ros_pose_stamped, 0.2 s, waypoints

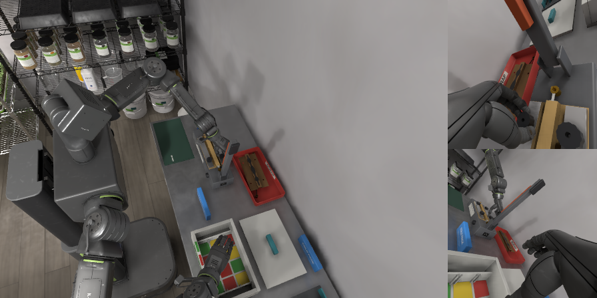R 365 -340 1041, 31 33 -89, 61 65 45, 81, tips 13 -11 103, 18 89 104, 3 89 105, -11 90 102, -24 88 86. L 547 89 934, -1 2 -100, -74 67 2, 17, tips 13 -25 104, 20 -55 105, 5 -56 105, -8 -34 48, -18 -34 43. Base. Camera 233 -575 1978, 26 54 -80, 93 -35 7
right_pose: {position: {x: 0.3653, y: -0.3402, z: 1.0414}, orientation: {x: 0.356, y: 0.906, z: 0.215, w: 0.084}}
right_gripper: {position: 0.0806}
right_thumb: {thumb_x: 0.0130, thumb_y: -0.0107, thumb_z: 0.1032}
right_index: {index_x: 0.0182, index_y: 0.0894, index_z: 0.1041}
right_middle: {middle_x: 0.0031, middle_y: 0.0892, middle_z: 0.1054}
right_ring: {ring_x: -0.0108, ring_y: 0.0903, ring_z: 0.1021}
right_little: {little_x: -0.0236, little_y: 0.0876, little_z: 0.0859}
left_pose: {position: {x: 0.5470, y: 0.0895, z: 0.9336}, orientation: {x: 0.405, y: -0.914, z: -0.009, w: 0.001}}
left_gripper: {position: 0.0172}
left_thumb: {thumb_x: 0.0129, thumb_y: -0.0254, thumb_z: 0.1039}
left_index: {index_x: 0.0198, index_y: -0.0549, index_z: 0.1053}
left_middle: {middle_x: 0.0054, middle_y: -0.0556, middle_z: 0.1050}
left_ring: {ring_x: -0.0085, ring_y: -0.0342, ring_z: 0.0483}
left_little: {little_x: -0.0177, little_y: -0.0343, little_z: 0.0434}
base: {forward: 0.0000, left: 0.0000, turn_left: 0.000}

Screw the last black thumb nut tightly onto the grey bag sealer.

right_pose: {position: {x: 0.3651, y: -0.3404, z: 1.0414}, orientation: {x: 0.356, y: 0.906, z: 0.215, w: 0.084}}
right_thumb: {thumb_x: 0.0131, thumb_y: -0.0103, thumb_z: 0.1036}
right_index: {index_x: 0.0181, index_y: 0.0894, index_z: 0.1041}
right_middle: {middle_x: 0.0032, middle_y: 0.0894, middle_z: 0.1054}
right_ring: {ring_x: -0.0108, ring_y: 0.0904, ring_z: 0.1021}
right_little: {little_x: -0.0235, little_y: 0.0878, little_z: 0.0860}
left_pose: {position: {x: 0.5486, y: 0.0893, z: 0.9343}, orientation: {x: 0.213, y: -0.977, z: -0.005, w: 0.000}}
left_gripper: {position: 0.0019}
left_thumb: {thumb_x: 0.0141, thumb_y: -0.0441, thumb_z: 0.0970}
left_index: {index_x: 0.0183, index_y: -0.0439, index_z: 0.1017}
left_middle: {middle_x: 0.0049, middle_y: -0.0462, middle_z: 0.1014}
left_ring: {ring_x: -0.0084, ring_y: -0.0351, ring_z: 0.0474}
left_little: {little_x: -0.0174, little_y: -0.0344, little_z: 0.0432}
base: {forward: -0.0001, left: 0.0000, turn_left: 0.000}
